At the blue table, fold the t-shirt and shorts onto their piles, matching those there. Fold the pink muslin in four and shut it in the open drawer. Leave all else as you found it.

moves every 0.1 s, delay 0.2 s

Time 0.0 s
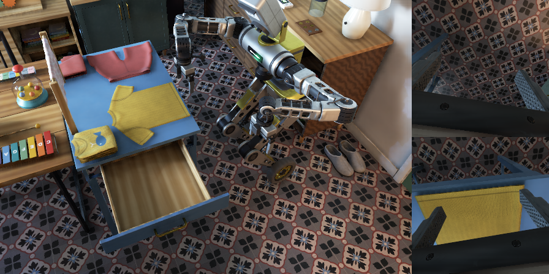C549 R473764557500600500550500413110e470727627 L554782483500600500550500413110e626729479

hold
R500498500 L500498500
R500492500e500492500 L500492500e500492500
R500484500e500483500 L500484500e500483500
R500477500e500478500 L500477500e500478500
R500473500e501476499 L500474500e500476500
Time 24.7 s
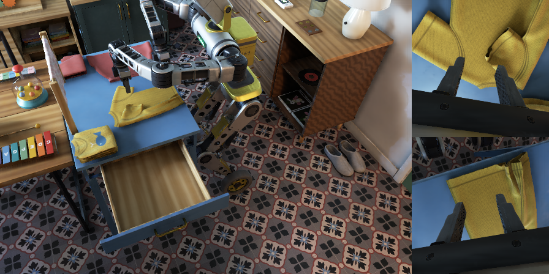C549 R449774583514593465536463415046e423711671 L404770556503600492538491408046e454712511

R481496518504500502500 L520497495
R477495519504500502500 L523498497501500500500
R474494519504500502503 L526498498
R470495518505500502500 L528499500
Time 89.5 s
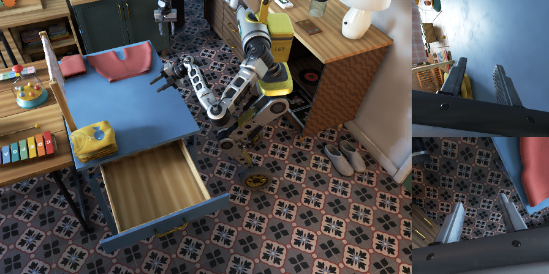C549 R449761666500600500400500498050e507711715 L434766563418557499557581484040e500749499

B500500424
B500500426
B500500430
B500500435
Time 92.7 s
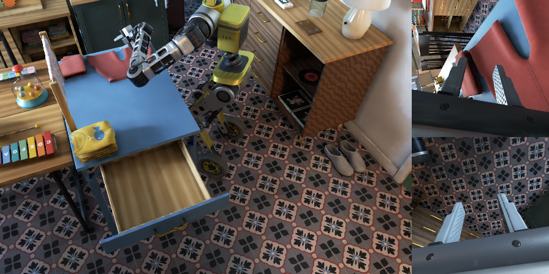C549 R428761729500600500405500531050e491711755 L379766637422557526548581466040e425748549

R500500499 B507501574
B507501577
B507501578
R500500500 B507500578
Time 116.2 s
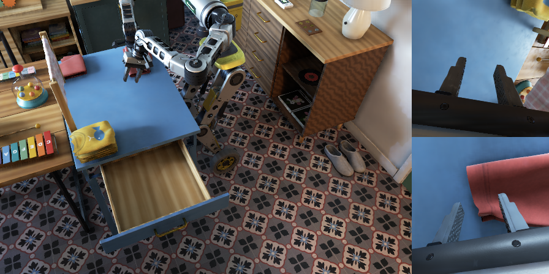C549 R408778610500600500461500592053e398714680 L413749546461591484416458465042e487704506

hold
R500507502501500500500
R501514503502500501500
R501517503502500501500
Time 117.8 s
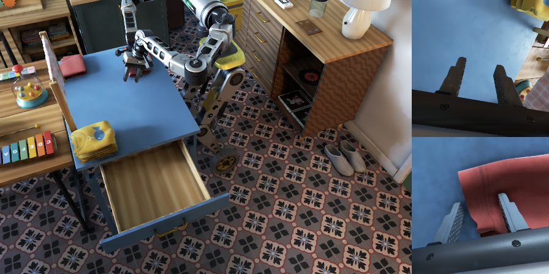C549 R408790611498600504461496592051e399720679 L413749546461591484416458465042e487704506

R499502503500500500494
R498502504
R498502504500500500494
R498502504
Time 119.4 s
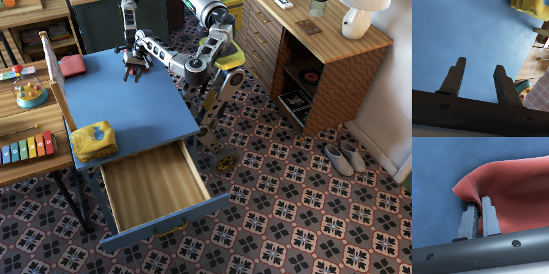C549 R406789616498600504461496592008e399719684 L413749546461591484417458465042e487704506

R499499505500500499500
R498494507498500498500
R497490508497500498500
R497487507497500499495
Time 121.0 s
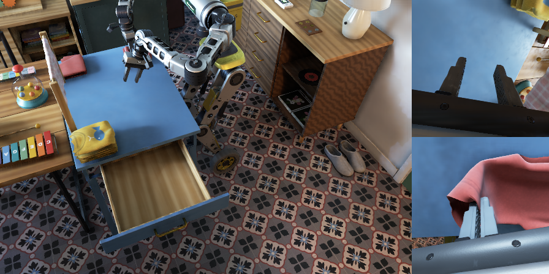C549 R400770632507598483462519590004e408708714 L413749546461591484416458465042e487704506

R492492518495500498500
R492494519494500497500
R492497519494500497500
R492498519494500497500
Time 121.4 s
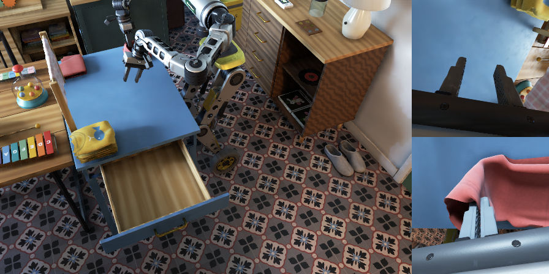C549 R396766640511596474463528588004e415706724 L413749546461591484416458465042e487704506

R492500519494500497500
R492501517495500498500
R496501510497500499500
R499500503
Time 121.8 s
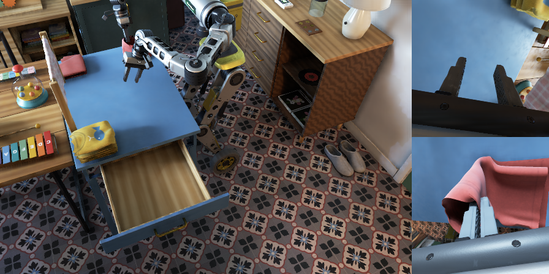C549 R393765648514593466464537586004e420705729 L413749546461591484416458465042e487704506

hold
R500500500
hold
hold
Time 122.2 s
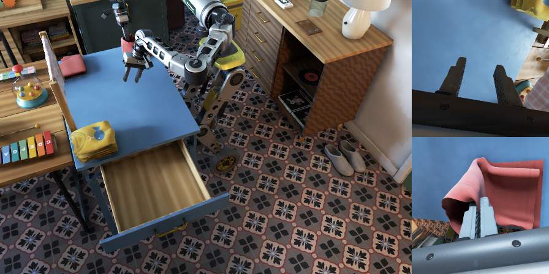C549 R392765650515592464464539585004e422705731 L413749546461591484416458465042e487704506

hold
hold
R499501503498500499500
R497502506495500498500
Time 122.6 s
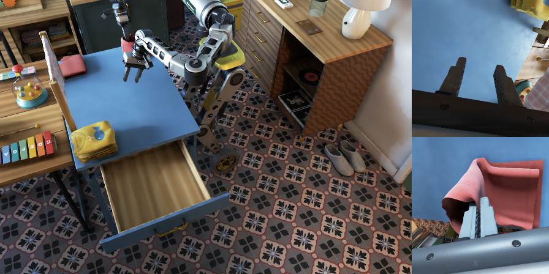C549 R392765650515592464464539585004e422705731 L413749546461591484416458465042e487704506

R497503508495500498500
R497504509495500498500
R496504510495500498500
R495505511495500497500
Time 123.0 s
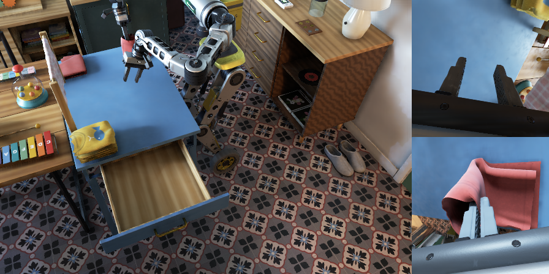C549 R391766653517589459465545582004e424704733 L413749546461591484416458465042e487704506

R495506512495500497500
R495507512495500498500
R496508512495500498500
R496509512495501498500
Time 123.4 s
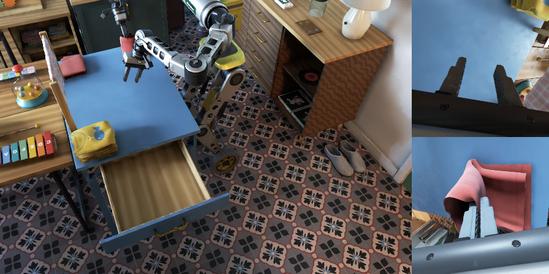C549 R389769659521585451467553578004e427704735 L413749546461591484416458465042e487704506

R496509511495501498500
R496510510495500498500
R496510510495500498500
R497510508495500498500
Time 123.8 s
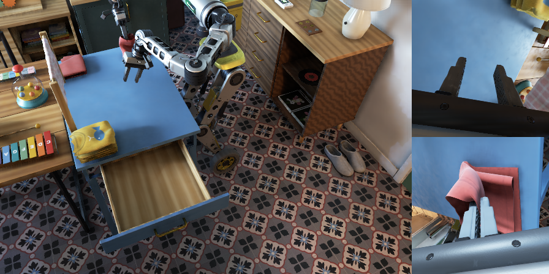C549 R387773664523580444469560574004e428705736 L413749546461591484416458465042e487704506

R498509507495499498500
R498509506495500497500
R498508505495500497500
R498506504495500498500
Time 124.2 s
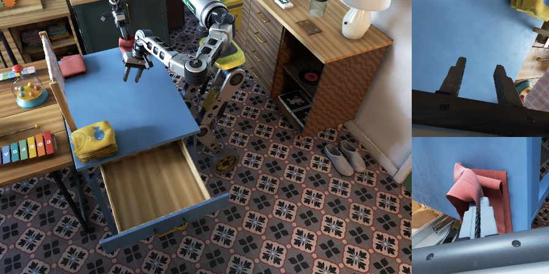C549 R386778667526574438471567569004e427706735 L413749546461591484416458465042e487704506

R499503502
R500501501499500500500
R500500500
hold
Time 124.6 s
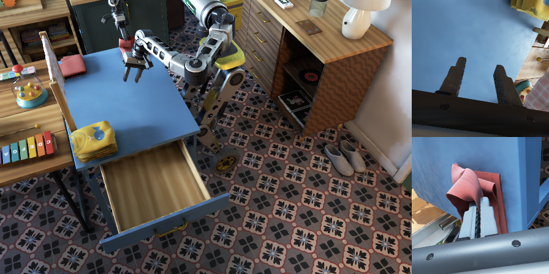C549 R386779668527571435472570565004e427707735 L413749546461591484416458465042e487704506

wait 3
R500501500494500497500
R500503500488500494500
R500504501485500494500
R499503501485500494500e492510491
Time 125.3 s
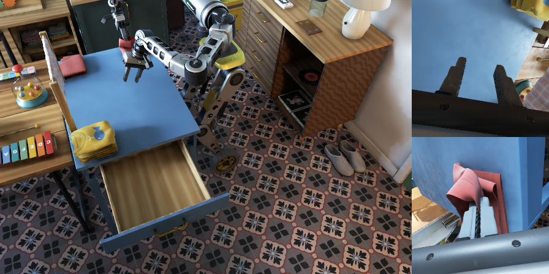C549 R386780668529566431475575561004e426708734 L413749546461591484416458465042e487704506

R499503501486500494500
R499503500486500494500
R500504500486500494500
R500503501486500494500
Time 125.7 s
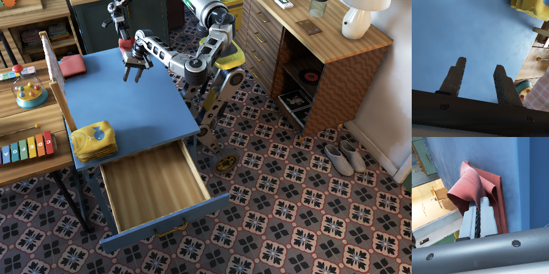C549 R385782669535544417483590540004e422715729 L413749546461591484416458465042e487704506

R500503501486500494500
R500504500485500494500
R499504500485500493500
R499503500487500494500
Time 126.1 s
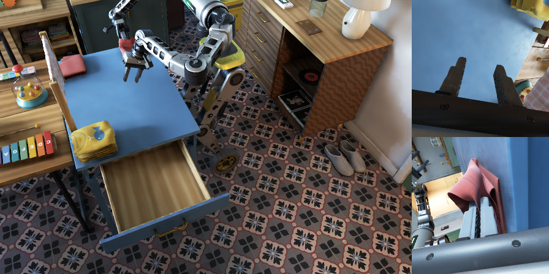C549 R385783669538521410491598519004e419725722 L413749546461591484416458465042e487704506

R500502500492500496500
hold
hold
hold
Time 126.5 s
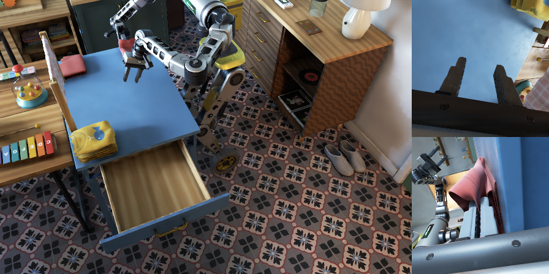C549 R385784669539507408497600506004e418733715 L413749546461591484416458465042e487704506

hold
R500498500500500500514
R500497501500500500510
R498498505
R496499509
R495500511
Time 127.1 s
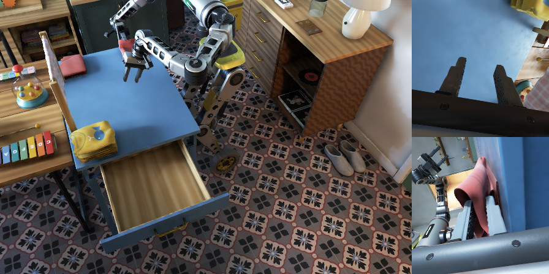C549 R385783669539507408497600507014e418732715 L413749546461591484416458465042e487704506

R495499512501500500500
R494498513503500502500
R494498514505500503503
R494498515507500503500
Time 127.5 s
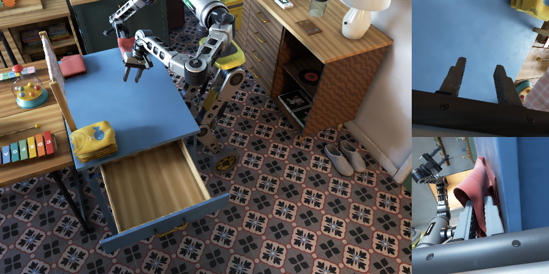C549 R382783675539508408497600508014e417734712 L413749546461591484416458465042e487704506

R494498515507500503500
R494498514507500503500
R494498513507500502500
R497499508504500501500
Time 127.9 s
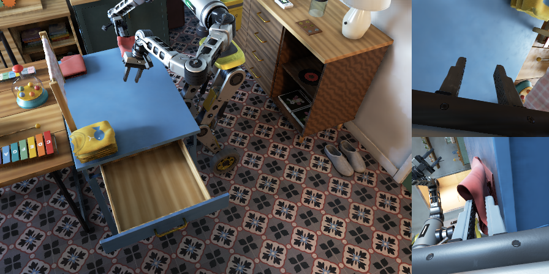C549 R380782681538519409492598518017e416730715 L413749546461591484416458465042e487704506

R499499503
hold
hold
hold
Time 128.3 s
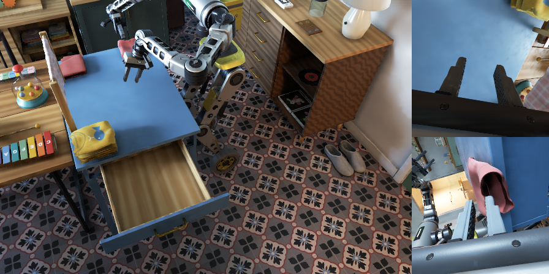C549 R379781684538524411491597523017e416729715 L413749546461591484416458465042e487704506

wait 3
R499496500503500501505
R500491501506500503508
R501489502507500504500
R501488500508500503504
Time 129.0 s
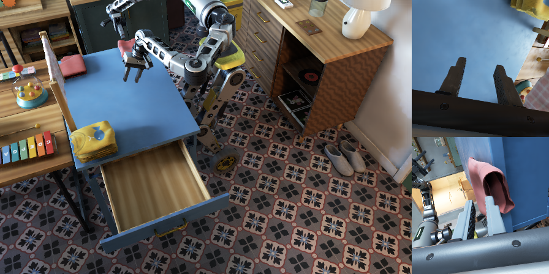C549 R378780684537527411490596525025e417724720 L413749546461591484416458465042e487704506

R501488499509500503500
R502487499509500504503
R503486497509500505500
R503486496510500505504
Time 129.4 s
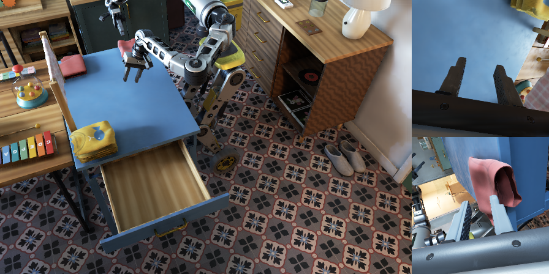C549 R379775684536541416485591537032e422714729 L413749546461591484416458465042e487704506

R503486495511500504500
R504486493511500504503
R506486491512500505500
R507487490512500505504
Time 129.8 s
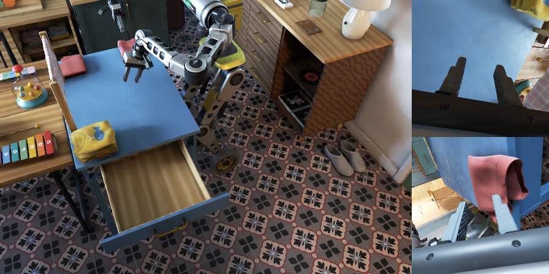C549 R380769682532556424479583552039e428706735 L413749546461591484416458465042e487704506

R507487488513500506500
R507488487513500506503
R509489485513499505500
R509490484514500505504
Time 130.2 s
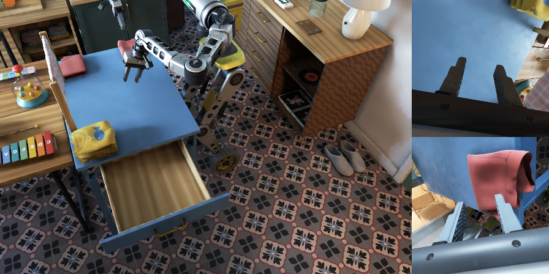C549 R384763677527572436472569567046e433701739 L413749546461591484416458465042e487704506

R509491483514500506500
R510492482514500506503
R511494481515500506500
R511496481515500506504
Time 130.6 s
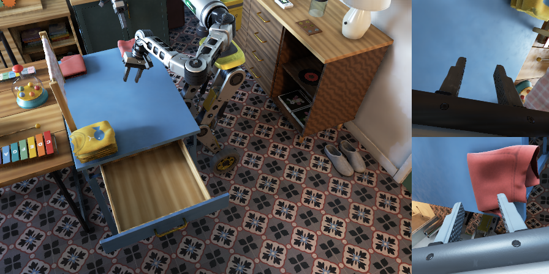C549 R387759671521585451467553578050e433700739 L413749546461591484416458465042e487704506

R510497481514500506500
R510498482514500506503
R510500482515500506500e477502483
R510502483515500506504
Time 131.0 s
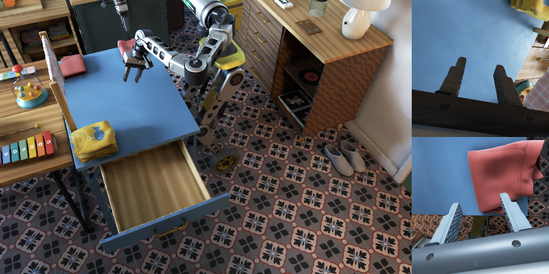C549 R392757661511596474463528588060e425702734 L413749546461591484416458465042e487704506

R509503484514500506500
R509505485514500506503
R508506486514500506500
R507508487513500506504
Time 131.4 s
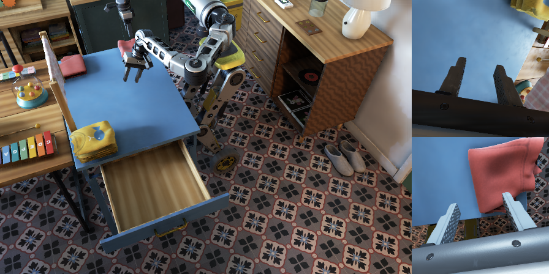C549 R396757654503600494461507592064e417703726 L413749546461591484416458465042e487704506

R506509489513500506500
R505509491513500506500
R504510493512500505500
R504512495511500505500e488501472
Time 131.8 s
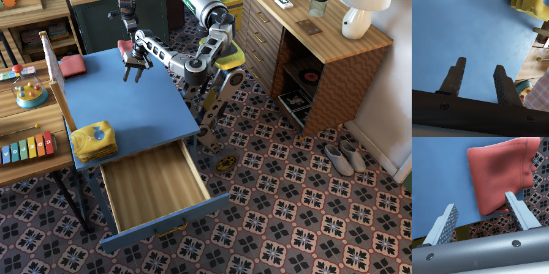C549 R399761648492598517462481591071e405706709 L413749546461591484416458465042e487704506

R503513496511500504500e489496473
R502512497511500504500e490494473
R501512498510500504500e491492475
R500512500509499504500e493493478
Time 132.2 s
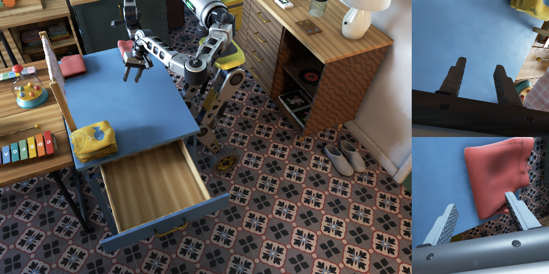C549 R400766646487594532464465586071e401706700 L413749546461591484416458465042e487703506

R500512501508500504500e495496479
R500511502508500504500e497501480
R499511502507500503500e498502482
R499511503506500502500e498500486
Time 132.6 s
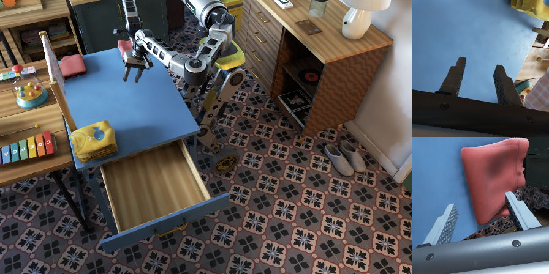C549 R401771646481587546466451580071e397704689 L413749546461591484416458465042e487704506

R498511504e499499492
R498510504e500499497
R498509505500500500500e500499501
R498510505e501504502
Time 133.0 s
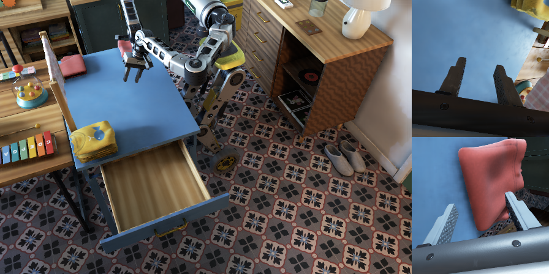C549 R400777648478582553468442575071e397704683 L413749546461591484416458465042e487704506

R498510505e501506504
R498510505e501505502
R498510505
R498509504
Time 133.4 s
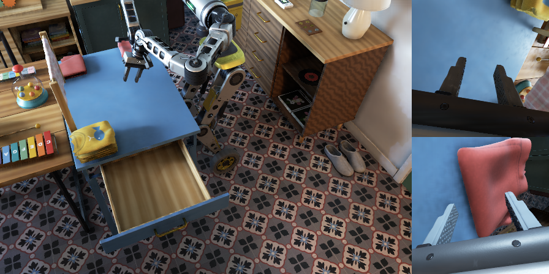C549 R399781650478582553468442575071e397706684 L413749546461591484416458465042e487704506

hold
R500501501 L500500500
R500500500
hold
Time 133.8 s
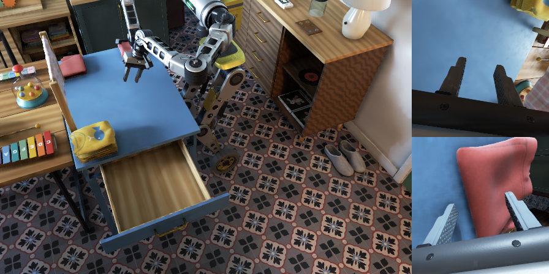C549 R399784651478582553468442575071e397707685 L413749546461591484416458465042e487704506

R499500500
R498500504
R497500508500500500493
R497501507
R498502504500500500492
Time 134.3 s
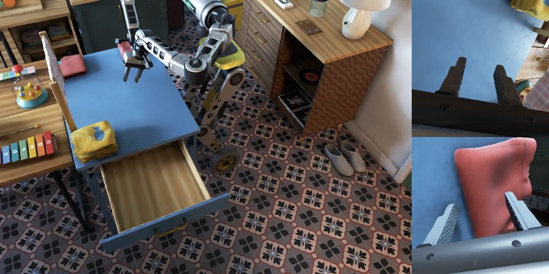C549 R398784653478582553468443575064e397706687 L413749546461591484416458465042e487703506

R499503502
R499503502500500500492
R499502503
R499502503500500500492
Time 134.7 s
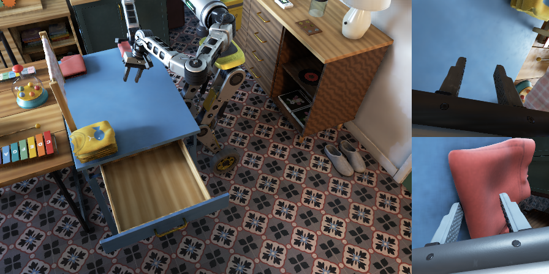C549 R397785654478582553468443575048e397706688 L413749546461591484416458465042e487703506

R499503502
R499503502500500500492
R499503502
R499503502500500500492
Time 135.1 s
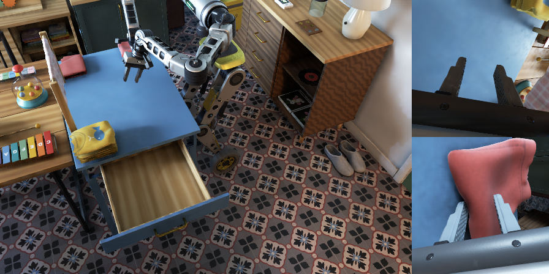C549 R397786655478582553468443575032e398707689 L413749546461591484416458465042e487703506

R499502502
R499502502500500500492
R499503503
R499503503500500500492
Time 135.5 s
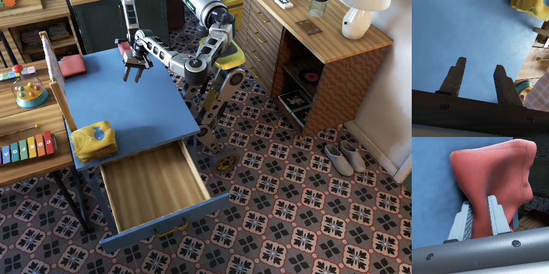C549 R396787656478582553468443575016e398707689 L413749546461591484416458465042e487703506

R499503502500500500492
R500503502
R500502502500500500495
R500501501500500500495
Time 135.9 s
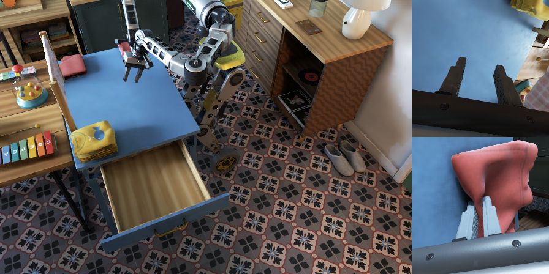C549 R396788657478582553468443575009e398708690 L413749546461591484416458465042e487703506

hold
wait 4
R500497501498500499500
R499492501495500498500
R499489502494500498500
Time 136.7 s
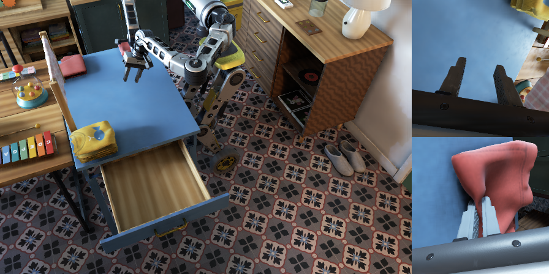C549 R396788657478582553468442575008e398708690 L413749546461591484416458465042e487704506

R499486501495500498500
R498483501495500498500
R497482501495500498500
R497481500495500497500
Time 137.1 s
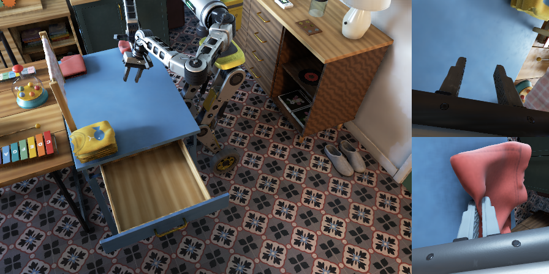C549 R395783658480586546466450580007e400703698 L413749546461591484416458465042e487704506

R497480499495500497500
R497479499495500498500
R496478498495500498500
R495478497495500498500
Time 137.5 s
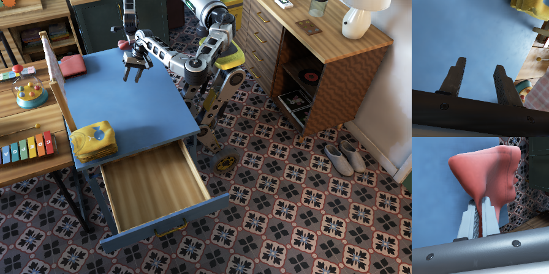C549 R394774658484591539465458583007e402699705 L413749546461591484416458465042e487703506

R496479497495500498500e505489509
R495479496495500498500e505488509
R495479496495500497500
R494479495495500497500
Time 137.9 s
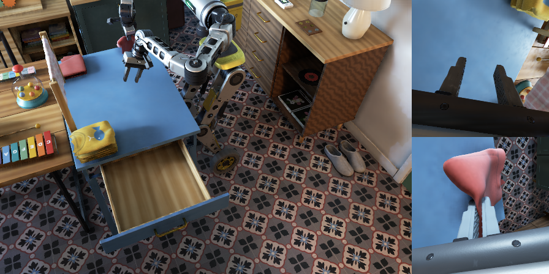C549 R392764657486594532464465586007e405694710 L413749546461591484416458465042e487704506

R494480495495500498500
R495482495495500498500
R495483495495500498500
R495485495495501498500
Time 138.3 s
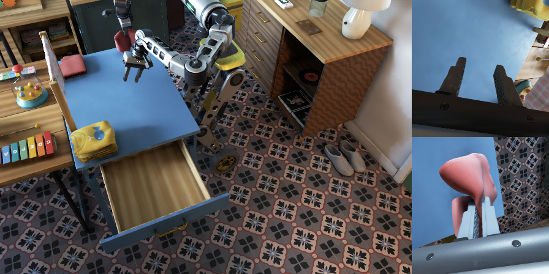C549 R390755655490597524462474589007e406691712 L413748546461591484416458465042e487704506

R496487495495500498500
R496489495495500497500
R496490496495500498500
R498494498497500499500
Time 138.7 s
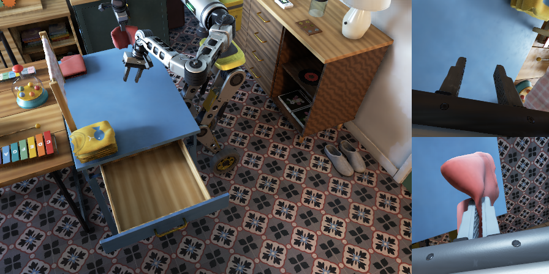C549 R388749653493598517462482591007e408690714 L413749546461591484416458465042e487704506

hold
hold
hold
hold
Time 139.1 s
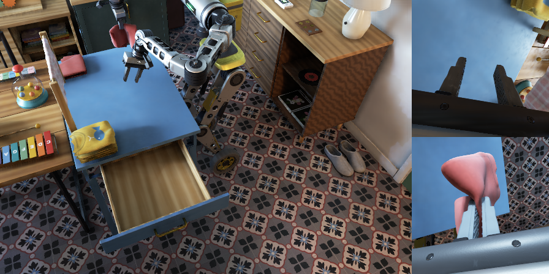C549 R387747652494599513462486591007e408690714 L413749546461591484416458465042e487704506

hold
hold
hold
hold
